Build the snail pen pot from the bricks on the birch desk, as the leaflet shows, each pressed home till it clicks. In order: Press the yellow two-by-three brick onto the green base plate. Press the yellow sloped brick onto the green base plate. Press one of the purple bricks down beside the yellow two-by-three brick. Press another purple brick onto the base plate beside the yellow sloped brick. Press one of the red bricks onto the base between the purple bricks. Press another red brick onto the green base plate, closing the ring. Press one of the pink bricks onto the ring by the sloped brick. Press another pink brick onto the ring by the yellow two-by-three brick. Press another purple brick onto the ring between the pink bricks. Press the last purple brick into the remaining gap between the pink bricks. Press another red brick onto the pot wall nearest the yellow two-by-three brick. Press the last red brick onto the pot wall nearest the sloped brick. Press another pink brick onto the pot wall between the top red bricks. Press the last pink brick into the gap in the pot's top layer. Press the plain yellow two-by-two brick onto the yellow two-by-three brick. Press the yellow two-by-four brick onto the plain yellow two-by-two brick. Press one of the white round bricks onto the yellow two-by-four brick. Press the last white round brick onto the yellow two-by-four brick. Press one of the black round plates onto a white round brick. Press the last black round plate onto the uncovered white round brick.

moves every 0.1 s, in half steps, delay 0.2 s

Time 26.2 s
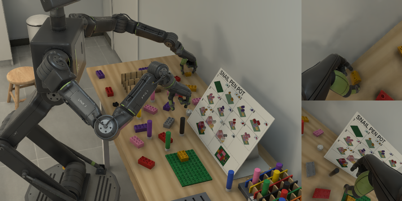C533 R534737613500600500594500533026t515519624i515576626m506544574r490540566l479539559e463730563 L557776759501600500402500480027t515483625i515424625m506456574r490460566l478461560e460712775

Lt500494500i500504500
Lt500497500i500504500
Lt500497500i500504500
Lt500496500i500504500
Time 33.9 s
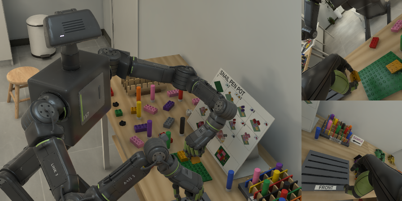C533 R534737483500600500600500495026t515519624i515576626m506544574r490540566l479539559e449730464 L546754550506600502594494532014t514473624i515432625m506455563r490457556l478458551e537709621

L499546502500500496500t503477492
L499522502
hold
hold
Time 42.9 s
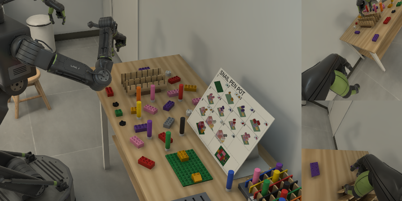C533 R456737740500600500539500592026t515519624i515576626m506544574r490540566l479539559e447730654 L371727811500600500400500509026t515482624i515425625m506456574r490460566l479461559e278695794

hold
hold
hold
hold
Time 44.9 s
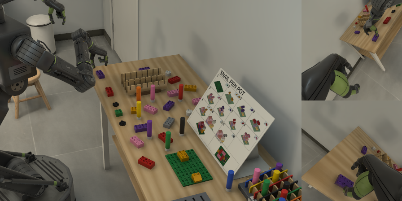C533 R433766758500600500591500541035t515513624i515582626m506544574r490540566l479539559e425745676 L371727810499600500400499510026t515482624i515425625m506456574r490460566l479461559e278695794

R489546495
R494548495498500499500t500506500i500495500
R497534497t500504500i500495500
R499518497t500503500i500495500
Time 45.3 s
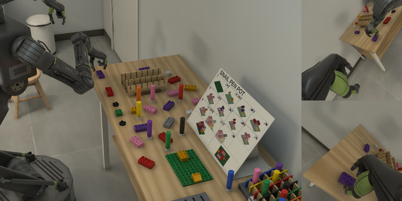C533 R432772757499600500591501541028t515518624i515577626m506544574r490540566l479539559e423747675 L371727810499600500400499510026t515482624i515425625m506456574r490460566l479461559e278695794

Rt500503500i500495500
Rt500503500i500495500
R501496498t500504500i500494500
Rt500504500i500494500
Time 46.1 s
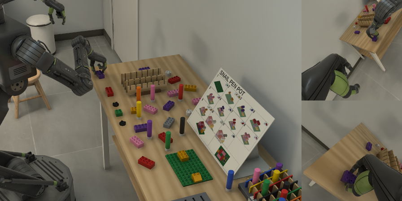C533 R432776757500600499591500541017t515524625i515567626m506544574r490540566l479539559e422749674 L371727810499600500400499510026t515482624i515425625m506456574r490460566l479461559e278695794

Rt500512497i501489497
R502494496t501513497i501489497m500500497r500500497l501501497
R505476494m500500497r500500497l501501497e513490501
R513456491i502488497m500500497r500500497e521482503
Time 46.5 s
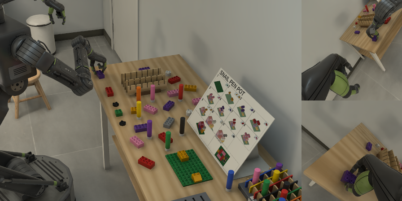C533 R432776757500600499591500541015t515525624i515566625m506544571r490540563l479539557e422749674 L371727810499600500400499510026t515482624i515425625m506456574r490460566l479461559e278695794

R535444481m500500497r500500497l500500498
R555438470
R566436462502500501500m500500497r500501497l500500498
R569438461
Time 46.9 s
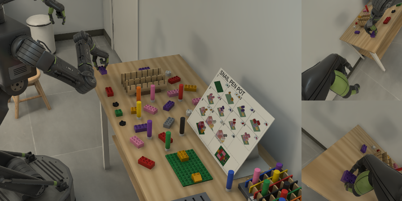C533 R437766755500600499591500541015t515525624i515566625m506544568r490540560l479540554e426746674 L371727811499600500400499510026t515482624i515425625m506456574r490460566l479461559e278695794

R568440463m500500497l500501499
R568438463r499501499l500501499
R566440462
R565440464m500501499l500501499
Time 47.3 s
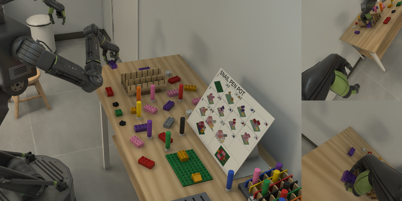C533 R452753747500600500591500542015t515525624i515566625m507544564r490541557l479540552e435740668 L371727810499600500400499510026t515482624i515425625m506456574r490460566l479461559e278695794

R560446466r500501499e533464482
R554452470
R541462477
R527474484
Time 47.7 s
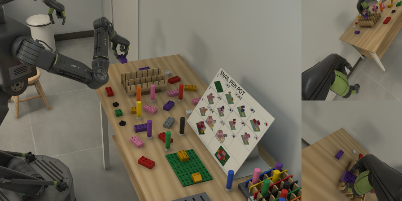C533 R466741740500600500591500542016t515525624i515566625m507545563r490542556l478541551e442733664 L371727810499600500400499510026t515482624i515425625m506456574r490460566l479461559e278695794

R514486489
R504494495
hold
hold
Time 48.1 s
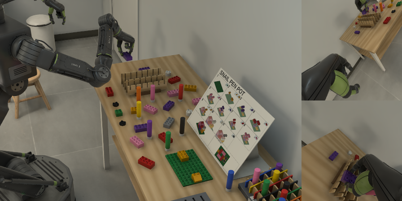C533 R471737737500600500591500542016t515525624i515566625m507545563r490542556l478542551e445730662 L371727810499600500400499510026t515482624i515425625m506456574r490460566l479461559e278695794

R499498497
B503498494
B508495485
B513492474
B518488463
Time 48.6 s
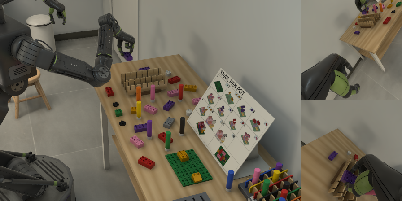C533 R472736735501600500591500541016t515525624i515566625m507545563r490542556l478542551e445730662 L373726810500600500401500511026t515482624i515425625m506456574r490460566l479461559e279695794

B523484453
B527482446
R502500496502500501500 B530479439
B533477431
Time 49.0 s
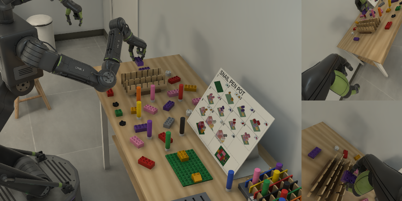C533 R490737720500600500596500529016t515525624i515566625m507545563r490542556l478542551e452730651 L401727806499600500403500523026t515482624i515425625m506456574r490460566l479461559e302696801

B535475426
R500498496 B536474424
B537473423
B538473421
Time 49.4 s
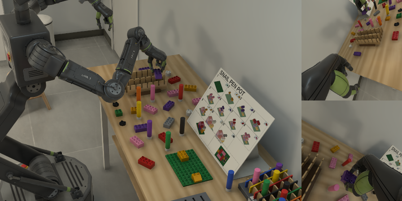C533 R515737688500600500600500508016t515525624i515566625m507545563r490542556l478542551e463730629 L446727791499600500410499543026t515482624i515425625m506456574r490460566l479461559e346695807

B537474424
B535475427
B533476431
B530478437
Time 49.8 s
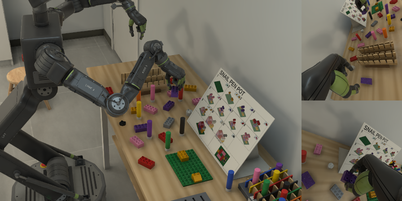C533 R533737647500600500599500485016t515525624i515566625m507545563r490542556l478542551e469730602 L490727763499600500422499563026t515482624i515425625m506456574r490460566l479461559e397695802

B527481445
B523485454
B518488462
B513491473
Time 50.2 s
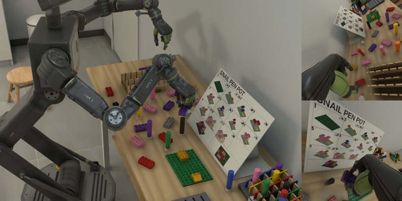C533 R540737612500600501594500467016t515525624i515566625m507545563r490542556l478542551e469730579 L520727734499600501435499576026t515482624i515425625m506456574r490460566l479461559e437695790

B508495484
hold
hold
R498500499500502500500 B500500500
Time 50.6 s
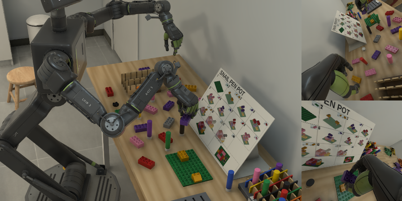C533 R541737598500600501592500460016t515525624i515566625m507545563r490542556l478542551e468730569 L530726722499600501441499581026t515482624i515425625m506456574r490460566l479461559e455695781

R503516484501514503500
R510536465503530503500
R515556448503546503500
R518566436504556506500
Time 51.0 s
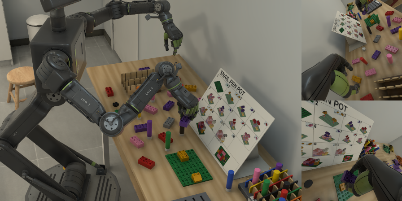C533 R542739597499600501588501453016t515525624i515566625m507545563r490542556l478542551e467730569 L530726722500600500441499581026t515482624i515425625m506456574r490460566l479461559e455695781

R517570433506560507500
R516570432506560505500
R513566438505556503500t502512497i501489497r500501499
R512560446504548502500
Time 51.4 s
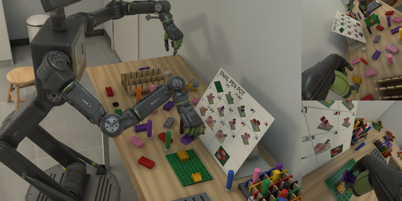C533 R546754583495600506561508421016t515525624i515566625m507545563r490542556l478542551e467733572 L530727722499600500441499581026t515482624i515425625m506456574r490460566l479461559e455695781

R509548462504534502500
R505538476502522501500
R501520487
hold
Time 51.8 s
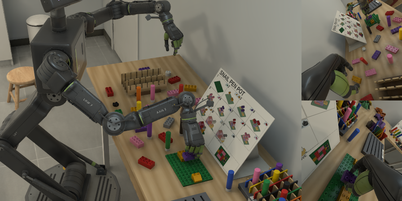C533 R549767573496599511533512406016t516525624i515566625m507545563r490543556l478542551e469733576 L530727722499600500441499581026t515482624i515425625m506456574r490460566l479461559e455695781

hold
hold
R498514504501496503500
R500526509503490503500
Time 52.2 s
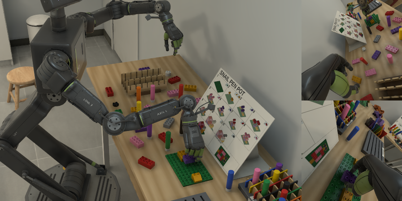C533 R549769572496599511531512406016t516525624i515566625m507545563r490543556l478542551e469734576 L530727722499600500441499581026t515482624i515425625m506456574r490460566l479461559e455695781

R500524509
R498514504
R496506505498500499500
R493502510496500500500
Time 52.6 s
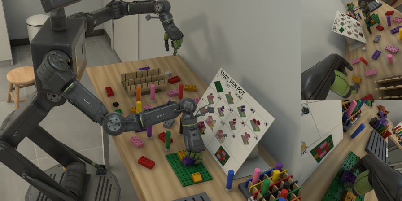C533 R550773574494599512535513407016t516525624i515566625m507545563r490543556l478542551e469735577 L530727722499600500441499581026t515482624i515425625m506456574r490460566l479461559e455695781

R493502510486500496500
R497500507479500493500
R497502501485500495500t500511497i502488497
hold
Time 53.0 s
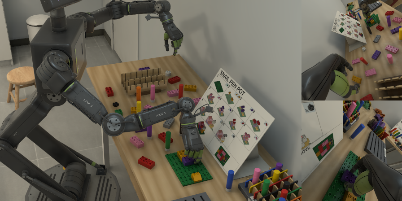C533 R549774576496600505535506407015t516525624i515567625m507545563r490543556l478542551e468736578 L530727722499600500441499581026t515482624i515425625m506456574r490460566l479461559e455695781

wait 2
R499498497t500506499i501494499
R498496499t500501500i500501500
R498492499t500498500i500502500
R498488499t500496500i500504500
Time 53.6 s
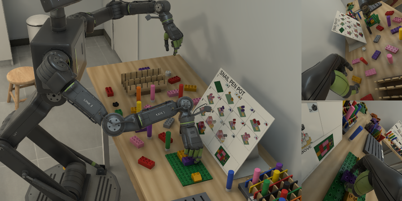C533 R549774576497600500535501406016t516524624i515567625m507545563r490543556l478542551e468737579 L530727722499600500441499581026t515482624i515425625m506456574r490460566l479461559e455695781

R498474495t500493500i500507500m500499503r500499502l500499501e505488489
R495464487501500498500t500495500i500507500m500499506r500497503l500498505
R495474463502500496500t499498500i500504500m500500506r500498506l500499504
R494492447500500496500m500500506r500499504l501498504
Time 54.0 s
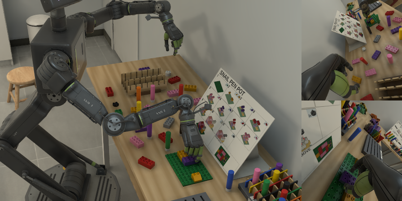C533 R549770575498600500535501406024t516519624i515573625m507544565r490542557l478541551e468736578 L530727722499600500441499581026t515482624i515425625m506456574r490460566l479461559e455696781

R494508460m500500505l501499504
R497516488m500499504r500500502l501499504
R497526501r500500502l500501503
R497532503r500500502l500500501
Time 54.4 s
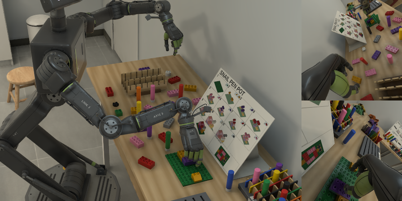C533 R548770567500600500535500406026t515518624i515575625m507544572r490540562l479539557e466736572 L530726722499600500441499581026t515482624i515425625m506456574r490460566l479461559e455696781

R494534499t501500501r500500502l500500501
R495540497r500500502
R495536496r500500502
R495532497t502498502
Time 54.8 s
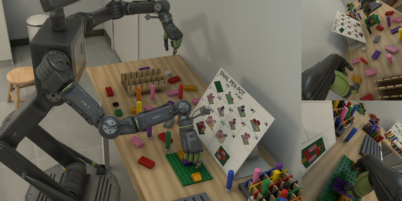C533 R548772568501600501535500406025t514519623i515575625m507543574r490540564l478539559e465737573 L529726723500600500441500581026t515482624i515425625m506456574r490460566l479461559e455696781

R495514497t503498502
R496494498497502503500
R498482499
R498474499
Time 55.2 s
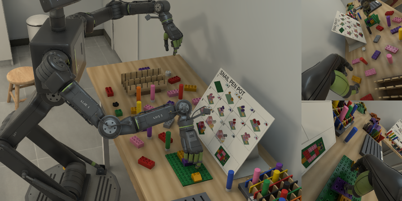C533 R548772568500600502535502406025t515519625i515575625m507543574r490540566l478539560e465737573 L530727722499600500441499581026t515482624i515425625m506456574r490460566l479461559e456696781

R496478500t499500499
Rt499501499
hold
hold
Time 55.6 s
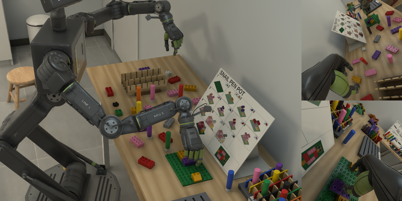C533 R548768568500600501535500406026t516518625i515575625m507543574r490540566l478539560e466736573 L530726722499600500441499581026t515482624i515425625m506456574r490460566l479461559e455696781

hold
hold
R496474514500496500500t500494500i500506500
R491450533500492500500
